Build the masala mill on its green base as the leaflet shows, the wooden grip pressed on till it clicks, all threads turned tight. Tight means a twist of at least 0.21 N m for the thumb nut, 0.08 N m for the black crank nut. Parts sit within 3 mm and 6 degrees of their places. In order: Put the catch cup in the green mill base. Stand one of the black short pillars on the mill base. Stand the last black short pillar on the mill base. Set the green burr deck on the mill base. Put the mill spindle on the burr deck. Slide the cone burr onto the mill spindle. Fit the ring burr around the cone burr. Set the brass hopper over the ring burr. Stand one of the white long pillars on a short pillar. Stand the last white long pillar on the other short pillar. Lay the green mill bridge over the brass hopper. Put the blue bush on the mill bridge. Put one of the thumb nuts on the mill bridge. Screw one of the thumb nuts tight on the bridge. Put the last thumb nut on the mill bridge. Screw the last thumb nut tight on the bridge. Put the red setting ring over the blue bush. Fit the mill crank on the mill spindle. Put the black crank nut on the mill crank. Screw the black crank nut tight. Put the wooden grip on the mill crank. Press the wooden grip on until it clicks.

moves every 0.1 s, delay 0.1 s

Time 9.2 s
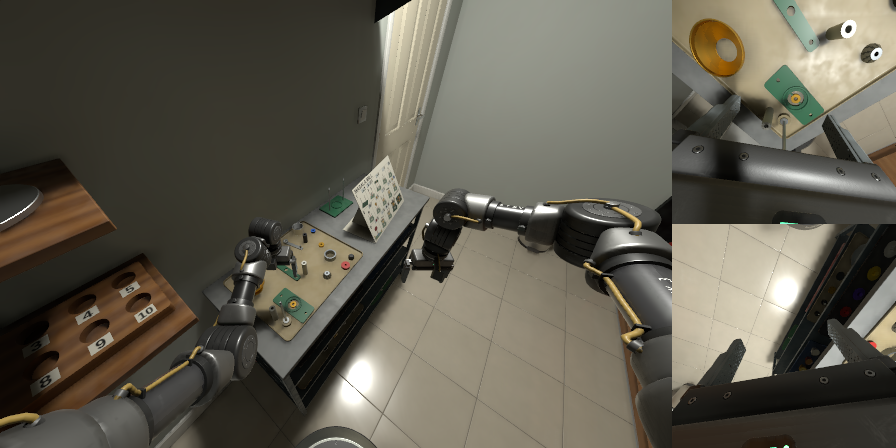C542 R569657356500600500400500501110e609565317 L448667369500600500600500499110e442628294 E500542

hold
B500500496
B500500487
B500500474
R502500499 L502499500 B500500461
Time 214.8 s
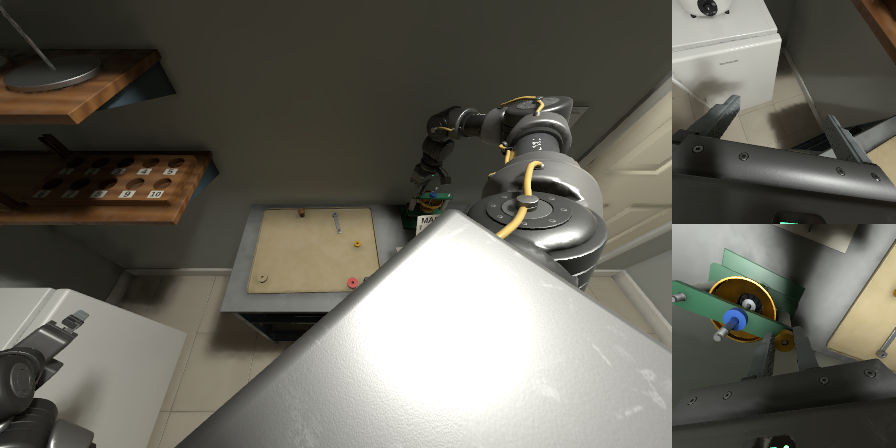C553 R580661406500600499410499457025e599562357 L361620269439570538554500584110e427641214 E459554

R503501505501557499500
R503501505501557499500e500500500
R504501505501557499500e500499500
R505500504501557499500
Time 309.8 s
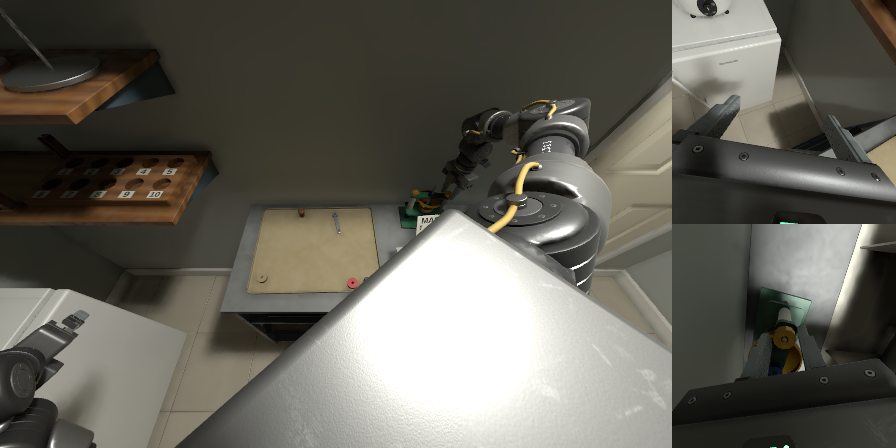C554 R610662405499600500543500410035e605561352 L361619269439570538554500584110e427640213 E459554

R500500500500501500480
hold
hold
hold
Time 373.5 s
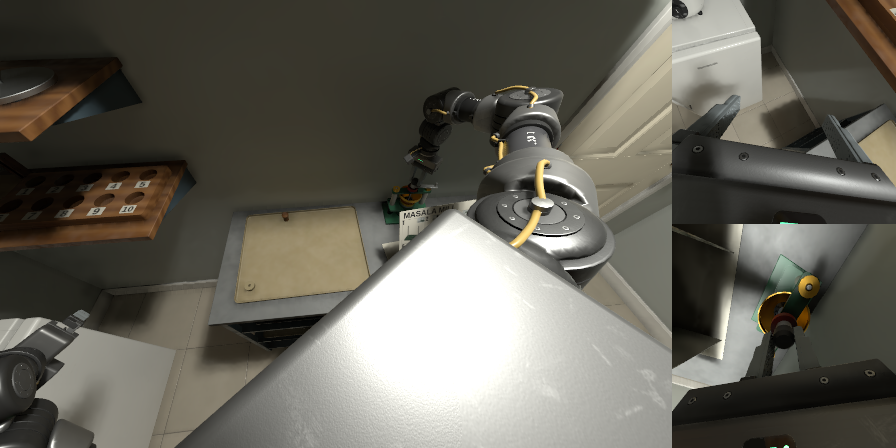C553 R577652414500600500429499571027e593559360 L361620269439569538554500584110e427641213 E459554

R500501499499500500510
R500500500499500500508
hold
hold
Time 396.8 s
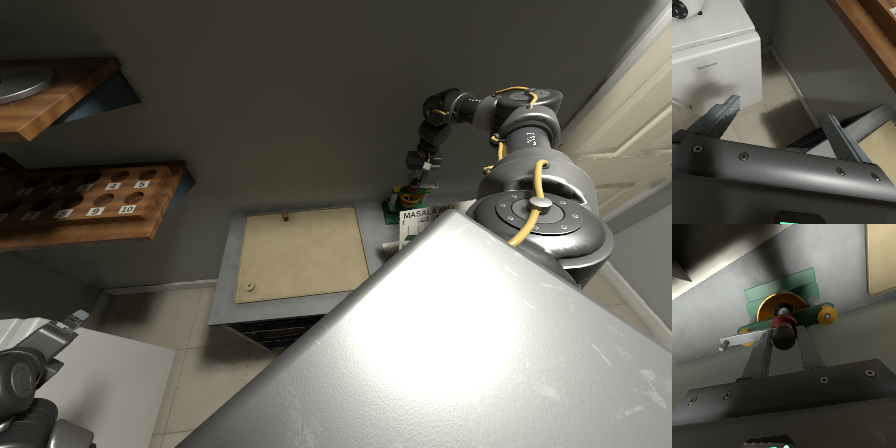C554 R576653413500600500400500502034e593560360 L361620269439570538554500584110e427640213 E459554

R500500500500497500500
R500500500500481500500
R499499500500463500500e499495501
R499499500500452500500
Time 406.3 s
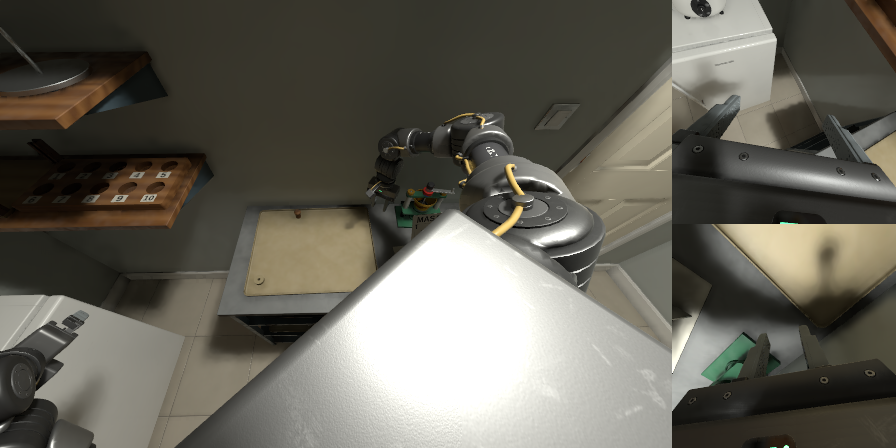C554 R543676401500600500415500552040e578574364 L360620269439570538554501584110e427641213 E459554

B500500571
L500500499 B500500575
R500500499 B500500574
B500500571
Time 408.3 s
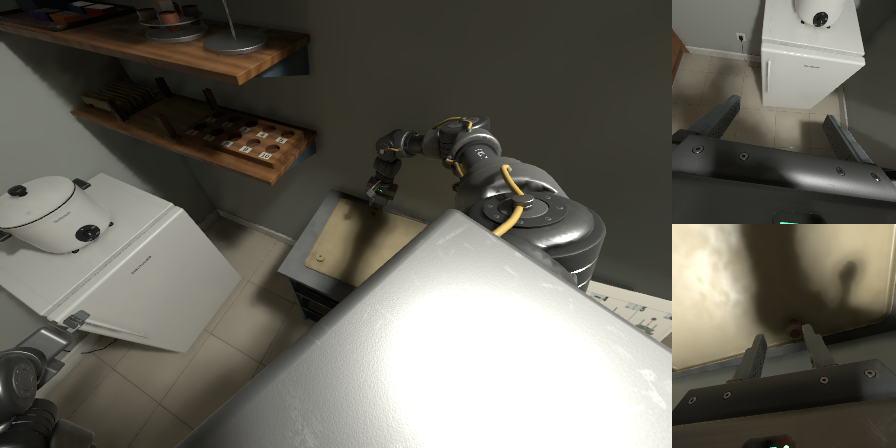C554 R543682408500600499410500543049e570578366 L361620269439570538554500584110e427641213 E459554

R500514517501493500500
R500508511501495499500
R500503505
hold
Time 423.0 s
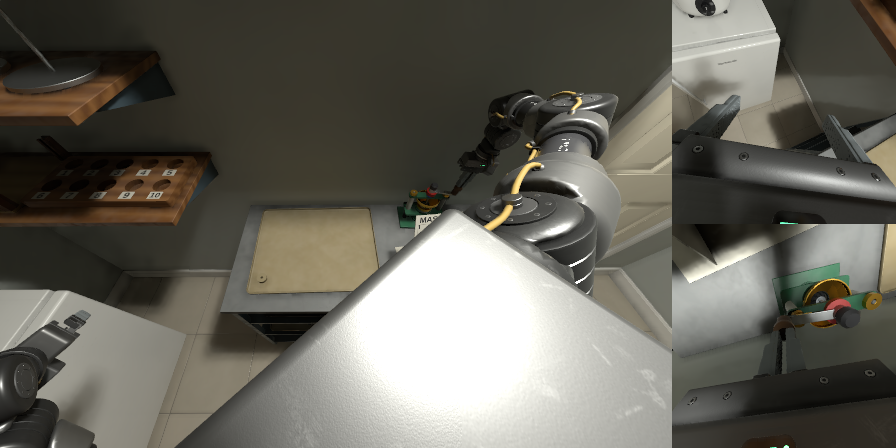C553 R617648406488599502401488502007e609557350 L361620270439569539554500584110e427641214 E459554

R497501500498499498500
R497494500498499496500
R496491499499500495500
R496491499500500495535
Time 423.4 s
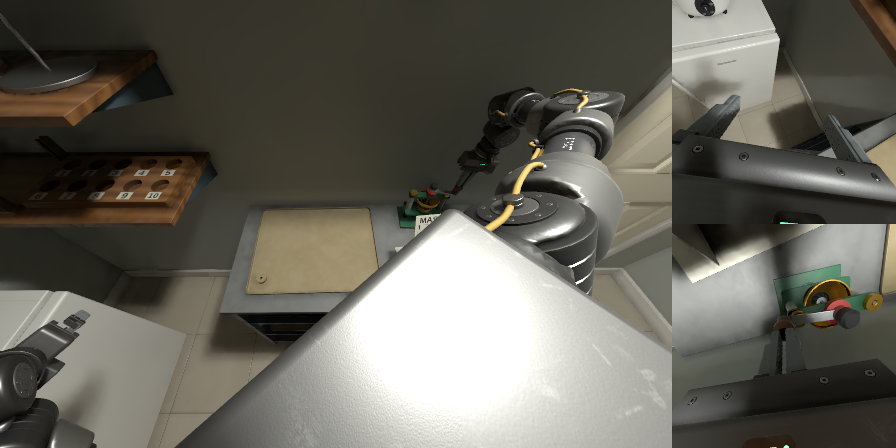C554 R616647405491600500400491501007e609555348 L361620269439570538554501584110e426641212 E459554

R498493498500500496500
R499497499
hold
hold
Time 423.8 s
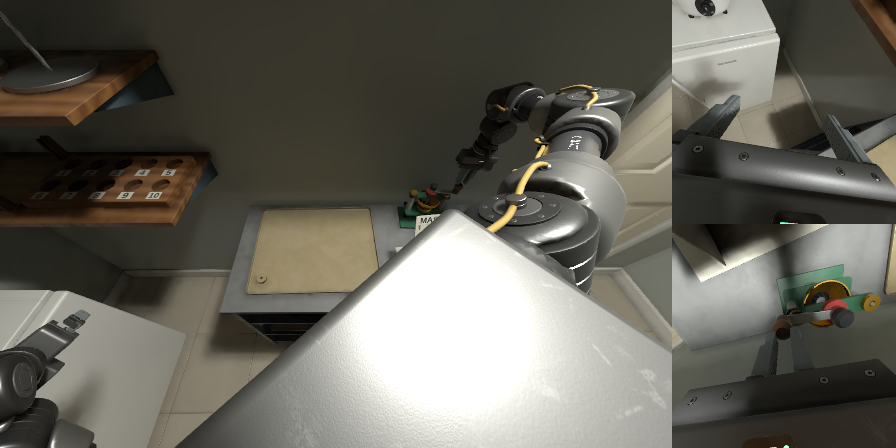C553 R615645405496600501400496501033e610554348 L361620270439569538554500584110e427641213 E459554

hold
hold
R500502499
R500506499
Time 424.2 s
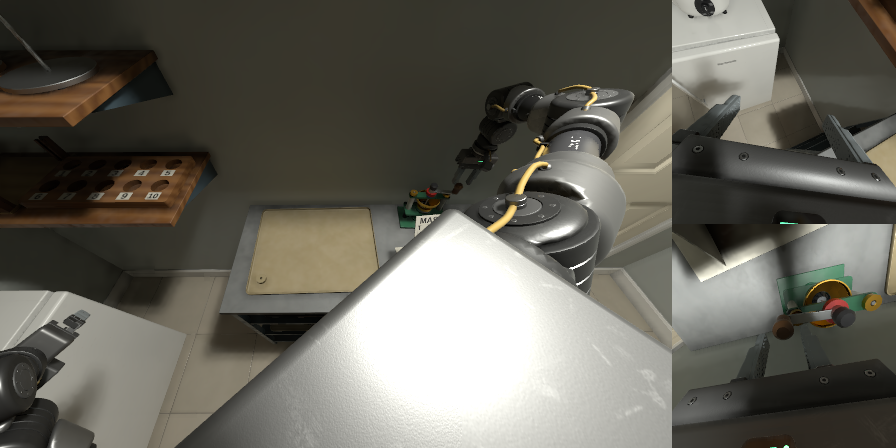C554 R615645405496600500400496501042e610555348 L361620269439570538554500584110e427641213 E459554

R500512500
R499515501
R499514500
R499510500
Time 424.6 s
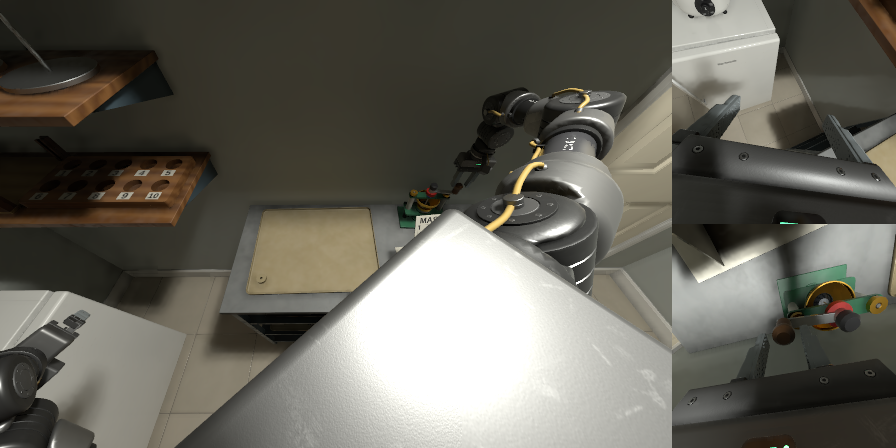C554 R615650405496600500400496501042e609557348 L361620269439570538554500584110e427641212 E459554

hold
hold
R500500499
R500500500500500500476
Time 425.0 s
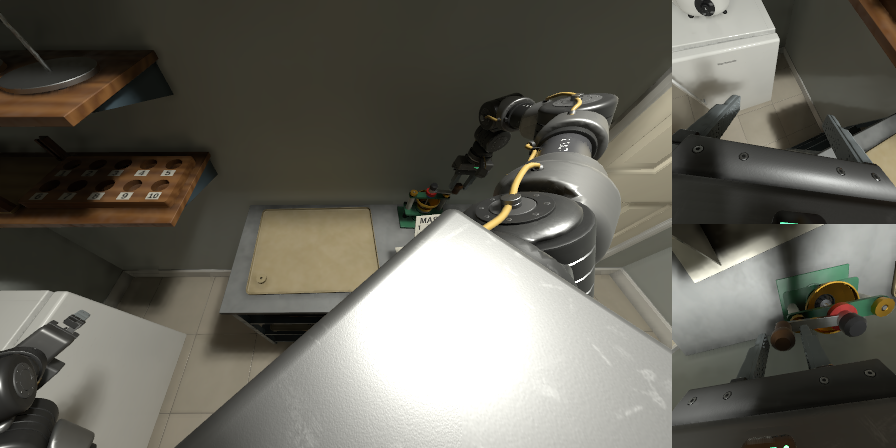C554 R615651405496600500400496501042e609557349 L361620269439570538554500584110e427641213 E459554

hold
R500500500
hold
hold
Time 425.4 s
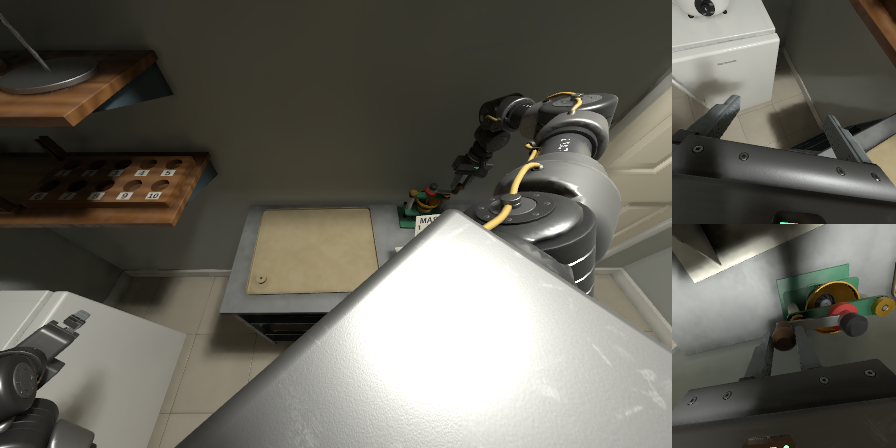C554 R615652405496600500400496501029e609557349 L361620269439570538554500584110e427641213 E459554

hold
R500499500
R500498501500499499500
R499497501500498498500
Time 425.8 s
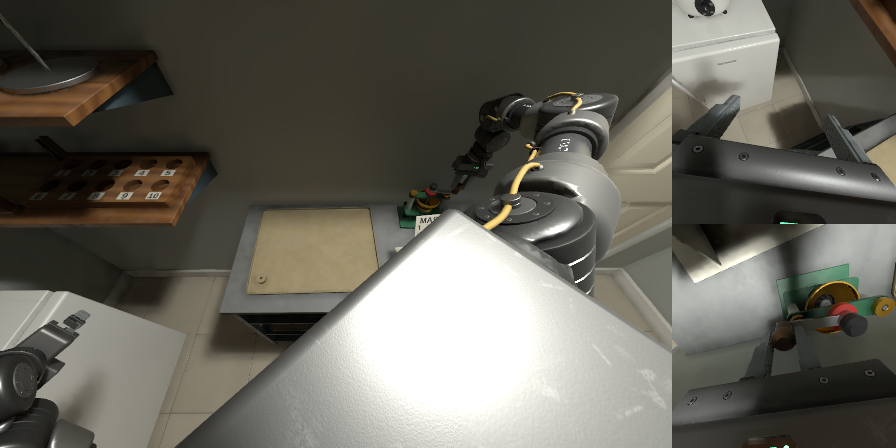C554 R615651405496600500400496501029e608557349 L361620269439570538554500584110e427641213 E459554

R499496501500497497500
R499496501
hold
hold
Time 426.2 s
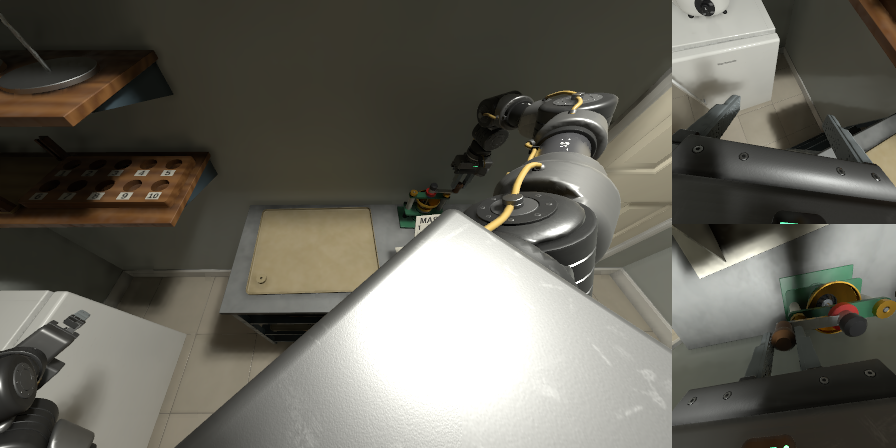C554 R615650405500600500400500498029e608557349 L361620269439570538554500584110e427641212 E459554

hold
hold
R500500501
R500502502500499502500
R500503502500499503500
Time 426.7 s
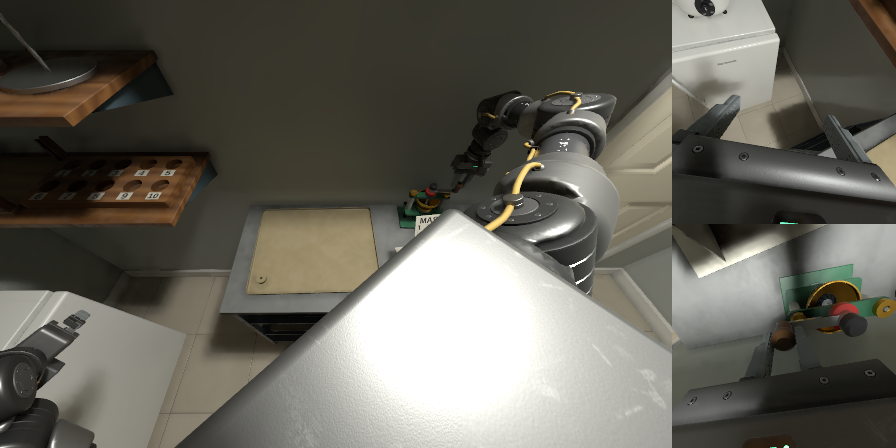C554 R615651406499600500400499498029e607558350 L361620269439570538554500584110e427641213 E459554

R501503502500499503515
hold
hold
R500500500
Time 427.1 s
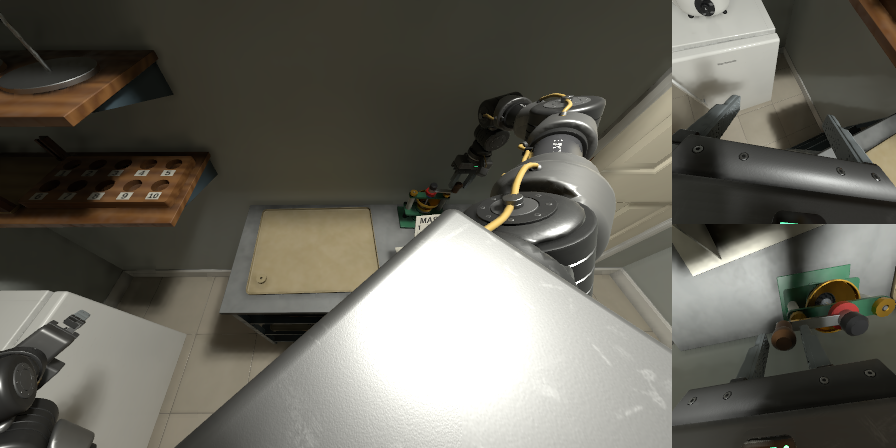C554 R615652406496600500400496497044e606559351 L361620269439570538554500584110e427641213 E459554

R500499500
R500495499
R500488499500500500503
R499478499
R497471496500500500506
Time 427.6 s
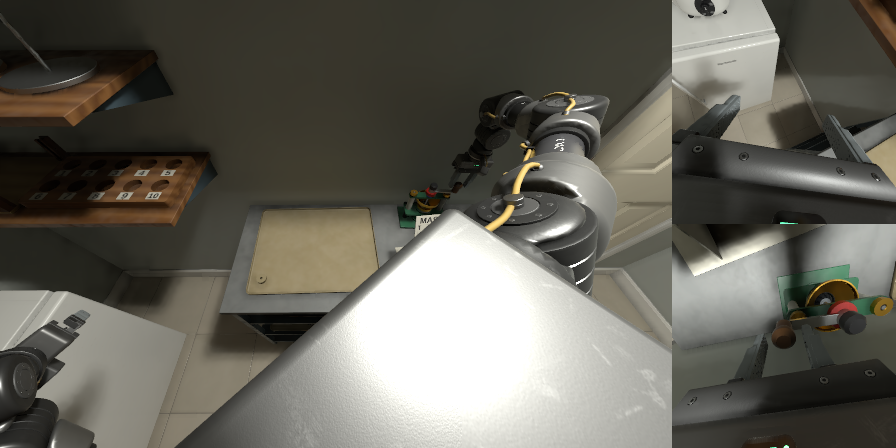C554 R615649406496600500400496497047e608557350 L361620269439570538554500584110e427641212 E459554

R492470486
R487473476500500500505
R484478469
R483482468
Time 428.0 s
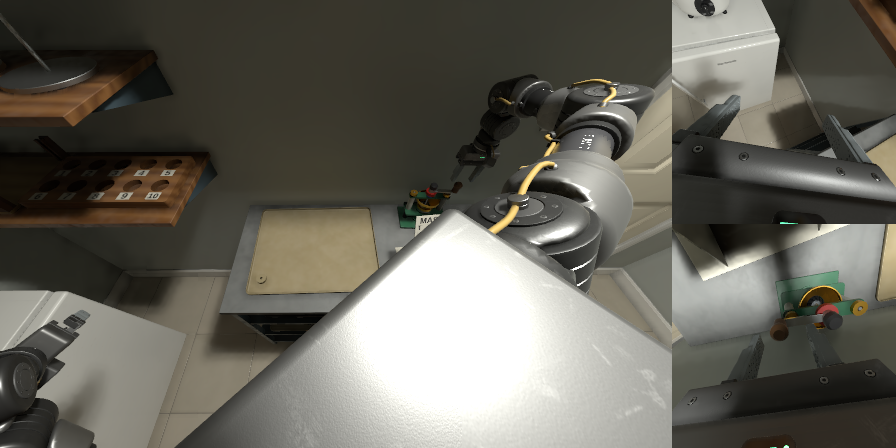C554 R612638400496600500400496497058e617548341 L361620269439570538554500584110e427641212 E459554

R486487474
R491493483
R495497492
R498500497500500501503
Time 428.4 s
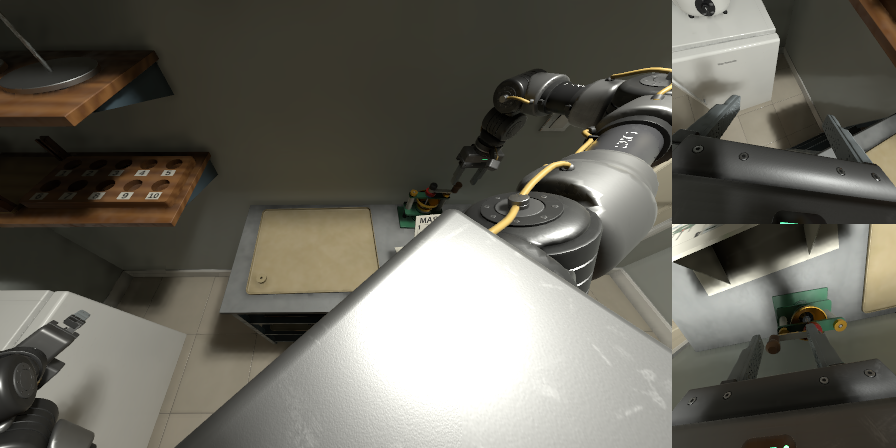C553 R607633392496600500400496497058e621543335 L361620269439570538554500584110e427641213 E459554

R500500500
hold
hold
hold
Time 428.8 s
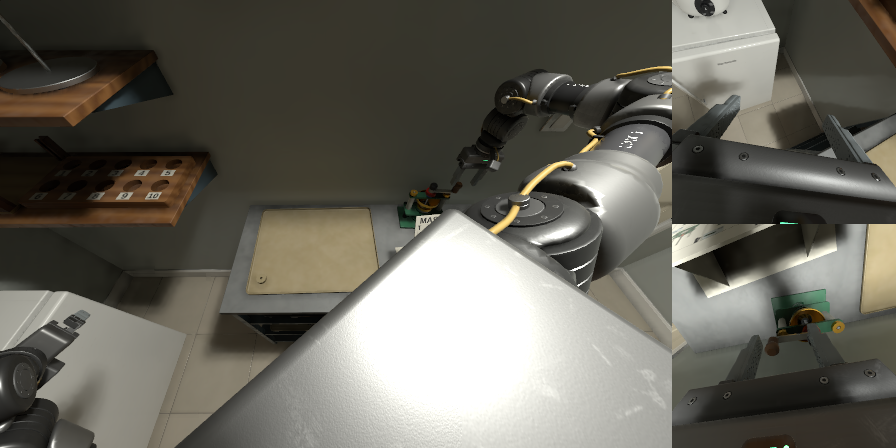C554 R607633391495600501400495497061e621543335 L361620269439570538554500584110e427641213 E459554

hold
hold
hold
hold
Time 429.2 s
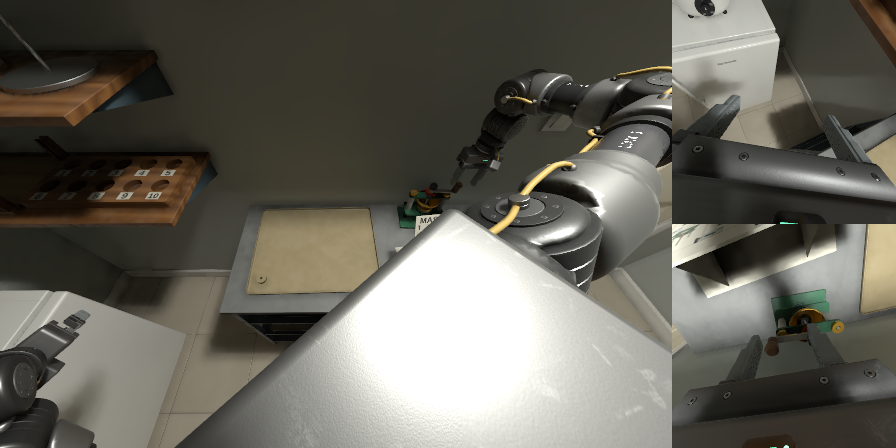C554 R607633391495600501400495497061e622543335 L361620269439570538554500584110e427641213 E459554

hold
hold
hold
hold
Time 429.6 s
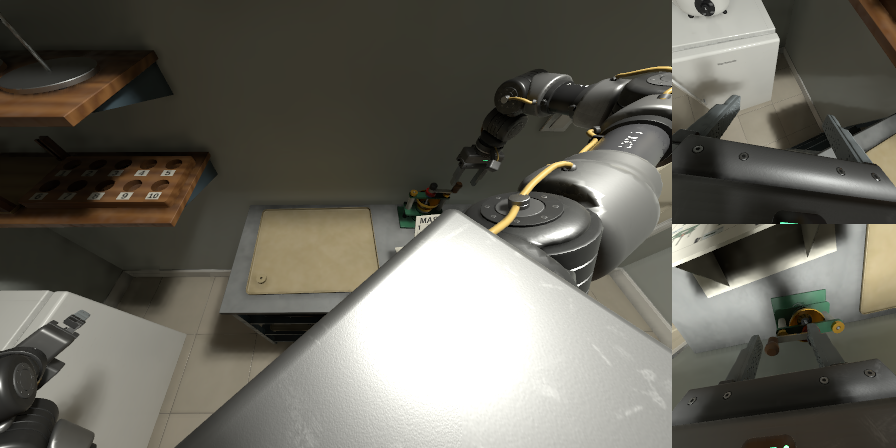C554 R607633391495600501400495497061e621543335 L361620269439570538554500584110e427641213 E459554

done
